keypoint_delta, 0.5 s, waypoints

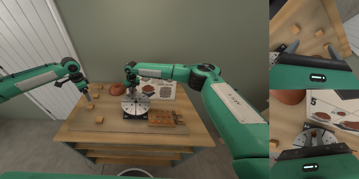R -22 484 518, -1 100 1, 89 0 45, 17. L -323 418 419, 0 100 0, -69 0 72, 104. Base. Camera 606, 0 66 75, 100 0 0

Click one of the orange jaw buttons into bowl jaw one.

R500503502515500504485500489 L500501503500501499500501499 B500500500
